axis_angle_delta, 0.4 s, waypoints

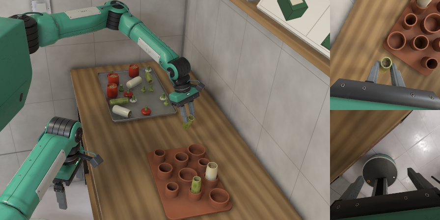R 396 -150 1040, 0 0 -100, 0 -100 0, 110. L 667 365 982, 29 -11 -95, -64 -76 -11, 27. Base. Camera 767 -844 1854, -13 81 -57, 98 19 5

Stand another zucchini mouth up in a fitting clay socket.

right position: 0.0 -0.1 0.0; rotation: 0.96 0.26 -0.06 0.1
left position: 8.0 -14.2 0.6; rotation: -0.78 -0.62 0.03 27.5; gripper: 2.3
base: 0.0 0.0 0.0
